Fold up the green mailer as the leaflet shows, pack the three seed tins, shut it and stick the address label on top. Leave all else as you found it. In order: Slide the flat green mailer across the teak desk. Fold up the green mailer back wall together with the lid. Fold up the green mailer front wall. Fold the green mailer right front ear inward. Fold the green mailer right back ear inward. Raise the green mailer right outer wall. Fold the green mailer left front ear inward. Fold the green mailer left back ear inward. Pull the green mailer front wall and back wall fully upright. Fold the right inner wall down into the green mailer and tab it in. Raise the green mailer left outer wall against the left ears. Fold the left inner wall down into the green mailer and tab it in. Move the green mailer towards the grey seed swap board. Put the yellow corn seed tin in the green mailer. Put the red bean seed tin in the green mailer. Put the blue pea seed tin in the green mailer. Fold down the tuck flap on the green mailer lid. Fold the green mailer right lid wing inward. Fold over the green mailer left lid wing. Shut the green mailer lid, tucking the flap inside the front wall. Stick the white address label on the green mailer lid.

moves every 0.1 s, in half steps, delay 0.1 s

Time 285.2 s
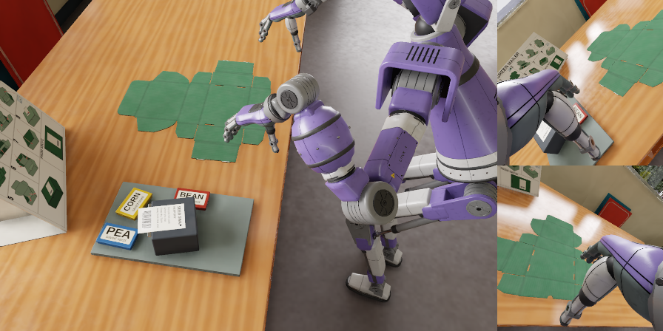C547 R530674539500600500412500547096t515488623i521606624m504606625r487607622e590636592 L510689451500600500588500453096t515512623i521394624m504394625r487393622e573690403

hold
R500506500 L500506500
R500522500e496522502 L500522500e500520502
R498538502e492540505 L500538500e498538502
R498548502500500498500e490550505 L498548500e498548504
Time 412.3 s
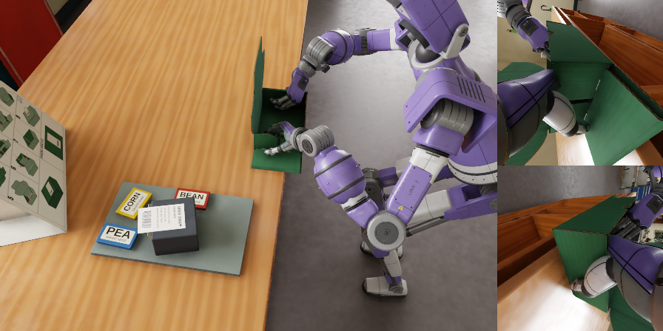C547 R533739549429568520497526403003t517536624i520555625m505552624r488548620e615718613 L524739496429569511486501401017t513471625i521438625m504439625r488438622e595733415

L500518498t502494500i500504500m500505500r500505500
Lt502495500i500504500m500505500r500505500
L502518498t502494500i500499500m500501500r500505500
L502518498498500504500t503493500i500499500r500501500
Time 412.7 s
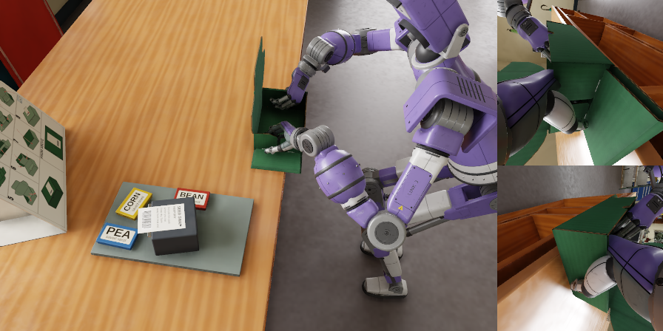C547 R533739549429567520496526403003t517536624i520555625m505552624r488548620e615718613 L524739496429570511486501401011t512467625i521441626m504442626r488443622e595733415

Lt503493500r500499500
Lt503492500
Lt503490497i500505499m500503499r500502499
Lt505478491i499513496m500508497r500504498
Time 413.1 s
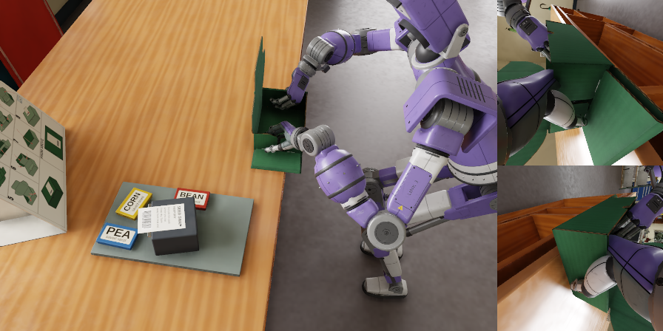C547 R533739549429567520497526403003t517536624i520555625m505552624r488548620e615718613 L525739496429570510487500401004t512460625i521440626m504441626r487442622e595733415

L498502500500500500500t507468483i499519492m501511495r501506498
Lt507470482i499520491m501511494r501505498
Lt506470482i499521490m501512494
Li499520491
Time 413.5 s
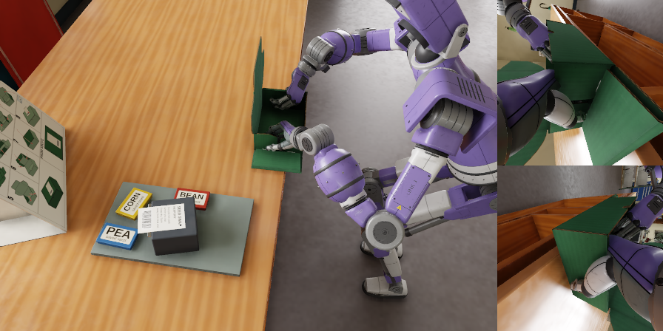C547 R533739549429568520497526403003t517536624i520555625m505552624r488548621e615718613 L524739496430570509487500401000t514454622i522442625m504443625r488444621e595733416

L500500500500500500500
hold
hold
hold
Ri499475487m500491495 Lt504471484m500511495
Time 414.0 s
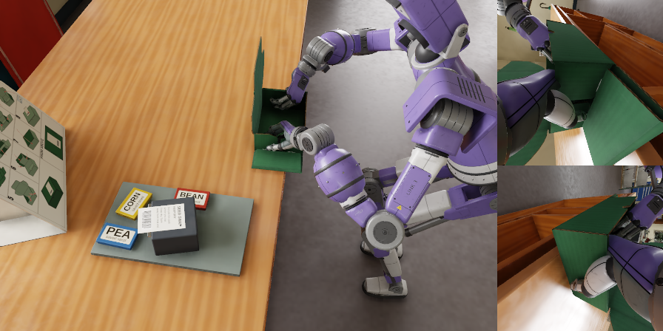C547 R533739549429568520497525403003t517536624i520555625m505552624r488548621e615718613 L524739496430571509487500401000t515455623i524443625m504443625r488444621e594733416

L500506500500500502500t502485494i498509497m500505498r500502499
L502516498500502506500t500501500i500499500m501500500r500499500
L502518496500502506500m500499500
L500518496t500501500i501498500m500498500r500498500
Lt501501500i501498500m500498500r500498500
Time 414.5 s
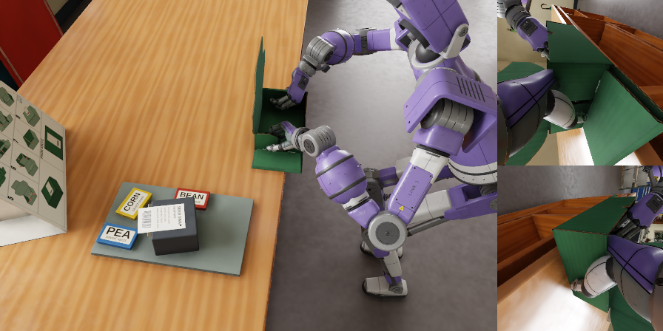C547 R533739549429568520497525403003t517536624i520555625m504552624r488548621e615718613 L525739496428569510487501401000t514457623i523441625m504442626r488443621e596734415

Lt501503500i501496500m500497500r500496500
Lt501513501i500490501m500493500r500493500
Lt501516501i500489501m500495500
Lt502517501i499488501
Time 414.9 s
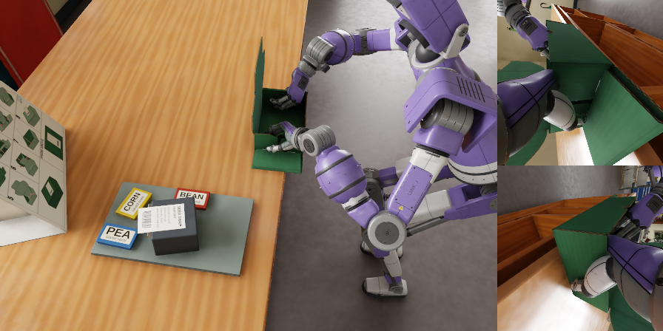C547 R533739549429568520497526403003t517536624i520555625m504552624r488548621e615718613 L525739496429569509488501401011t514463623i523438625m504436626r488437621e596734415

Lt503513501i498491501
Lt503510501i497493501
L498518498t503503501i498500500
Lt502498501i500505500
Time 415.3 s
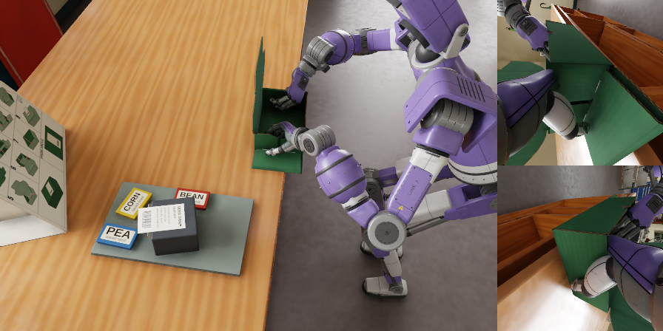C547 R533739549429568520497526403003t517536624i520555625m504552624r488548621e615718613 L525739496429570509488501401029t513476623i520427626m505435626r488435621e595734415

L498520496t502496501i501506500
L498520498t502499501i501503500
L500520498t504490498i500506499m500502499
Lt504481495i500510497m500505498
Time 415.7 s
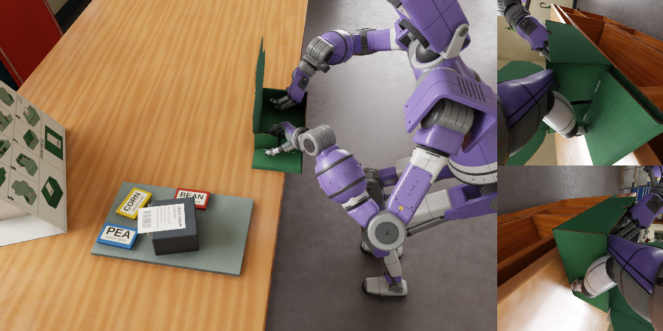C547 R533739549429567520497526403003t517536624i520555625m504552624r488548621e615718613 L525739496429570509488500401025t512474624i521433626m505435626r488435621e595734415

Lt505482495m500504498
L498520498t503504502i500497501m499497501
Lt503513504i500494502
Lt503516504
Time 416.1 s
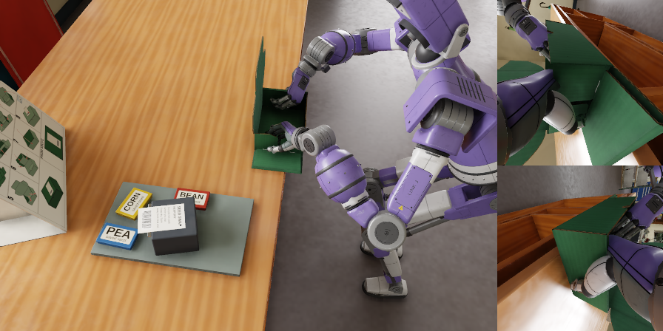C547 R533739549429567520497526403003t517536624i520555625m504552624r488548621e615718613 L525739496429570509488500401006t513460621i521440624m504438624r488435621e595734415

L498516498t504519502i500492500m500494500r500494500
L500510498t505520501i500490500m500493500r500493500
L500504498t506517501i500493500r500494500
L502498498t506511500i500498500
